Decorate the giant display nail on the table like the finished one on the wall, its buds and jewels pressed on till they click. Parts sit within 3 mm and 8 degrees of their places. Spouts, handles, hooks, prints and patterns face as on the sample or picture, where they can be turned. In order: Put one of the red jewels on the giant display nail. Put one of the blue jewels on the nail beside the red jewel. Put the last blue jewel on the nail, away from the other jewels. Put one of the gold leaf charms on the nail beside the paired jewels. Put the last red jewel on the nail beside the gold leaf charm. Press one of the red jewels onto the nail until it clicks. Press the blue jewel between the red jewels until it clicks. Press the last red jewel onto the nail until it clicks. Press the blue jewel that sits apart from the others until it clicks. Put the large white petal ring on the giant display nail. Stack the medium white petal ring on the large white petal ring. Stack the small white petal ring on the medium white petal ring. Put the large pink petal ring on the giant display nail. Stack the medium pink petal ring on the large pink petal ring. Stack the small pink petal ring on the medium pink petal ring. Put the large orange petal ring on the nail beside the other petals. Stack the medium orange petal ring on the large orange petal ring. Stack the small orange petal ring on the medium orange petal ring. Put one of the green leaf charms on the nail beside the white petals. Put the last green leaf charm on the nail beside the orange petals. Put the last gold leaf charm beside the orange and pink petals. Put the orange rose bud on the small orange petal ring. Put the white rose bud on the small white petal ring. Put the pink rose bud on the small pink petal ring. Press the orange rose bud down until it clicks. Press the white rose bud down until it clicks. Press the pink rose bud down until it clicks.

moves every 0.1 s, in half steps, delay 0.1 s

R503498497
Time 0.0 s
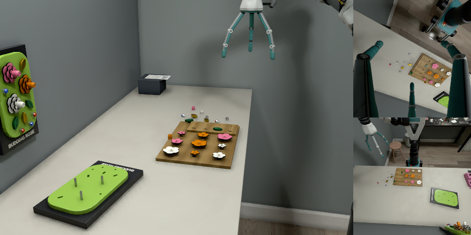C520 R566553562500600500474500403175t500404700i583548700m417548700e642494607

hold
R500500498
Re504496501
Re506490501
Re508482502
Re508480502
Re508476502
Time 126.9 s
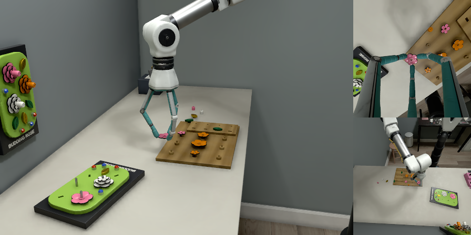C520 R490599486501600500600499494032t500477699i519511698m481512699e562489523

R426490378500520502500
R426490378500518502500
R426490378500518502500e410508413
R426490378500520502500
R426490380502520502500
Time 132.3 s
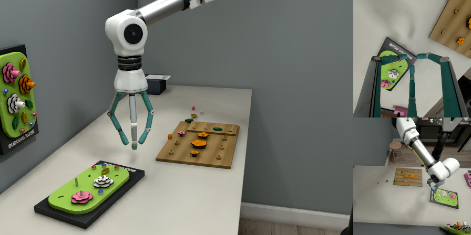C520 R475594467500600500594500467031t500478699i519511699m481511699e546489511

R575502629500494500500
R575502629500492500500e596492570
R575502627500492498500
R573502626500492498500
R575504627502492498500
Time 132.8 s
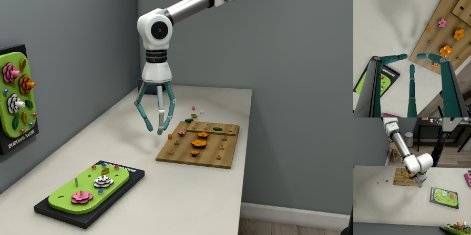C520 R488595491500600500596500471031t500478699i519511699m481511699e562488523

R574506624502492500500
R569514615
R560518601500494500500
R545524575
R529524547
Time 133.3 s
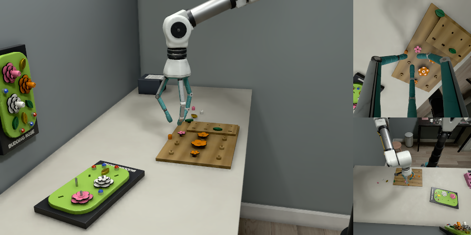C520 R502598515500600500597500475031t500478699i519511700m481511699e581489531

R514518521
hold
hold
hold
hold
R500510498
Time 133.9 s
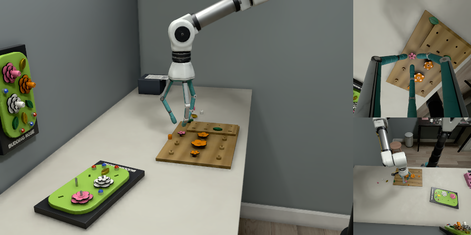C520 R505601520500600500597500476031t500478699i519511700m481511699e584490532

R500522498e489506496
R500534498
R500536498
R502536498
R503530497
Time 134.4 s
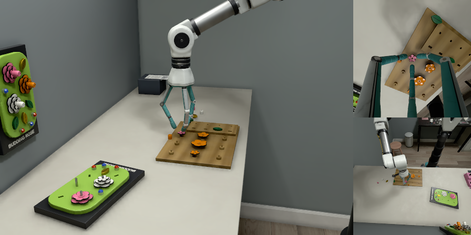C520 R504607520500600500597500476031t500478699i519511700m481511699e582491532

hold
hold
R502500498
Rt500502500i498499500m501499500
Rt500507500i493496500m506496500
Rt500501500i498499500m501499500
